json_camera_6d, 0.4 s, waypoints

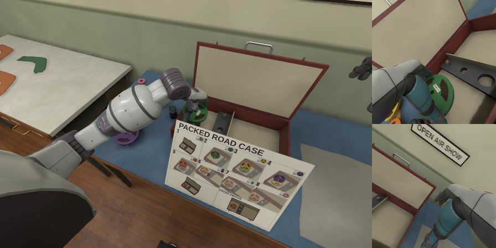R 461 -92 374, 0 62 79, 39 -72 57, 119, tips 21 -14 152, 30 130 154, 6 130 155. L 46 -60 727, -5 57 82, -70 56 -44, 119, tips 21 13 152, 31 -130 153, 5 -127 155. Base. Head 23 52. Camera 653, 0 -62 -79
{"right": {"position": [0.461, -0.092, 0.374], "rotation": [-0.919, -0.312, 0.242, 0.395, -0.723, 0.567], "gripper": 0.119, "thumb": [0.021, -0.014, 0.152], "index": [0.030, 0.130, 0.154], "middle": [0.006, 0.130, 0.155]}, "left": {"position": [0.046, -0.060, 0.727], "rotation": [0.711, 0.597, -0.373, -0.702, 0.562, -0.439], "gripper": 0.119, "thumb": [0.021, 0.013, 0.152], "index": [0.031, -0.130, 0.153], "middle": [0.005, -0.127, 0.155]}, "base": [0.000, 0.000, 0.000], "head": [0.406, 0.906]}

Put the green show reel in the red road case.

{"right": {"position": [0.462, -0.092, 0.374], "rotation": [-0.919, -0.312, 0.242, 0.395, -0.723, 0.567], "gripper": 0.119, "thumb": [0.021, -0.014, 0.152], "index": [0.030, 0.130, 0.154], "middle": [0.006, 0.130, 0.155]}, "left": {"position": [0.066, -0.061, 0.724], "rotation": [0.713, 0.555, -0.428, -0.701, 0.571, -0.428], "gripper": 0.106, "thumb": [0.022, -0.030, 0.157], "index": [0.029, -0.102, 0.159], "middle": [0.006, -0.110, 0.155]}, "base": [0.000, 0.000, 0.000], "head": [0.407, 0.905]}
